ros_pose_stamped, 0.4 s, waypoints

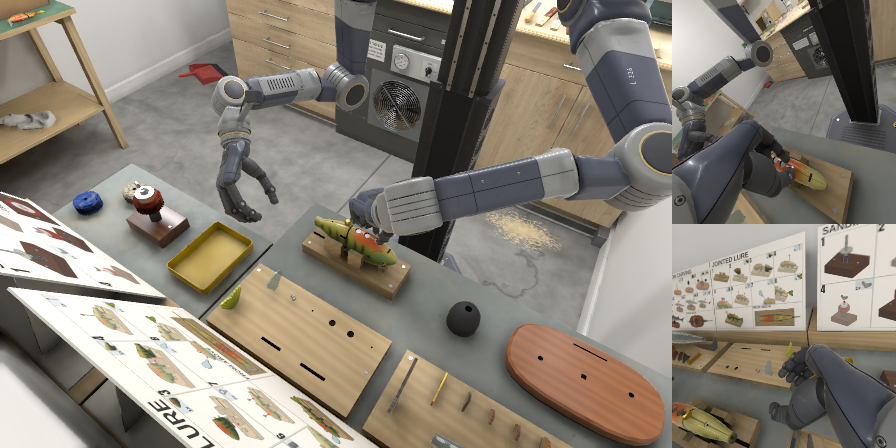R 482 -181 986, 0 75 -67, 100 0 0, 38, tips 15 20 124, 21 73 125, 4 73 125, -13 74 121, -28 76 110. L 414 40 983, -4 -3 -100, 65 75 -5, 2, tips 15 -34 124, 16 -59 125, 7 -44 65, -10 -41 58, -22 -40 53. Base. Camera 878 237 1569, -56 -35 -75, -55 84 2
right_pose: {position: {x: 0.4821, y: -0.1809, z: 0.9859}, orientation: {x: -0.646, y: -0.645, z: -0.289, w: 0.288}}
right_gripper: {position: 0.0382}
right_thumb: {thumb_x: 0.0148, thumb_y: 0.0201, thumb_z: 0.1242}
right_index: {index_x: 0.0213, index_y: 0.0730, index_z: 0.1255}
right_middle: {middle_x: 0.0041, middle_y: 0.0734, middle_z: 0.1252}
right_ring: {ring_x: -0.0126, ring_y: 0.0737, ring_z: 0.1215}
right_little: {little_x: -0.0280, little_y: 0.0758, little_z: 0.1097}
left_pose: {position: {x: 0.4136, y: 0.0401, z: 0.9830}, orientation: {x: -0.350, y: -0.937, z: 0.022, w: 0.011}}
left_gripper: {position: 0.0025}
left_thumb: {thumb_x: 0.0150, thumb_y: -0.0340, thumb_z: 0.1241}
left_index: {index_x: 0.0159, index_y: -0.0588, index_z: 0.1250}
left_middle: {middle_x: 0.0068, middle_y: -0.0442, middle_z: 0.0646}
left_ring: {ring_x: -0.0099, ring_y: -0.0409, ring_z: 0.0582}
left_little: {little_x: -0.0217, little_y: -0.0401, little_z: 0.0525}
base: {forward: 0.0000, left: 0.0000, turn_left: 0.000}

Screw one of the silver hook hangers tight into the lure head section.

right_pose: {position: {x: 0.4816, y: -0.1801, z: 0.9863}, orientation: {x: -0.646, y: -0.645, z: -0.289, w: 0.288}}
right_gripper: {position: 0.0384}
right_thumb: {thumb_x: 0.0148, thumb_y: 0.0196, thumb_z: 0.1242}
right_middle: {middle_x: 0.0038, middle_y: 0.0734, middle_z: 0.1253}
right_ring: {ring_x: -0.0124, ring_y: 0.0729, ring_z: 0.1214}
right_little: {little_x: -0.0279, little_y: 0.0759, little_z: 0.1097}
left_pose: {position: {x: 0.4142, y: 0.0411, z: 0.9849}, orientation: {x: 0.054, y: -0.998, z: 0.031, w: 0.000}}
left_gripper: {position: 0.0051}
left_thumb: {thumb_x: 0.0148, thumb_y: -0.0324, thumb_z: 0.1241}
left_index: {index_x: 0.0154, index_y: -0.0612, index_z: 0.1251}
left_middle: {middle_x: 0.0059, middle_y: -0.0431, middle_z: 0.0707}
left_ring: {ring_x: -0.0099, ring_y: -0.0399, ring_z: 0.0642}
left_little: {little_x: -0.0217, little_y: -0.0391, little_z: 0.0575}
base: {forward: -0.0002, left: -0.0002, turn_left: 0.000}
